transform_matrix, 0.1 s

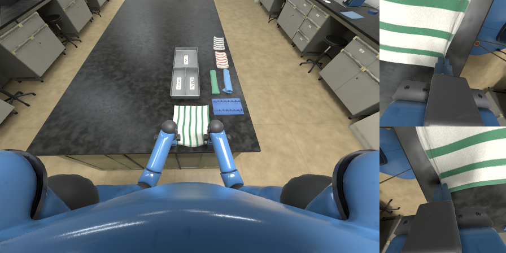R 418 -129 793, 2 0 -100, 100 1 2, 3. L 417 102 793, 3 0 -100, -100 0 -3, 3. Base. Head 0 60. Camera 96 0 1569, 50 0 -87, 0 -100 0
right matrix: -0.011 1.000 0.025 0.418 1.000 0.011 -0.001 -0.129 -0.001 0.025 -1.000 0.793; gripper: 0.003
left matrix: 0.003 -1.000 0.030 0.417 -1.000 -0.003 0.003 0.102 -0.003 -0.030 -1.000 0.793; gripper: 0.003
base: 0.000 0.000 0.000
head: 0.001 1.046

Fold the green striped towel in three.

right matrix: -0.010 1.000 0.019 0.417 1.000 0.010 -0.001 -0.129 -0.001 0.019 -1.000 0.791; gripper: 0.001
left matrix: 0.004 -1.000 0.026 0.415 -1.000 -0.004 0.002 0.102 -0.002 -0.026 -1.000 0.791; gripper: 0.002
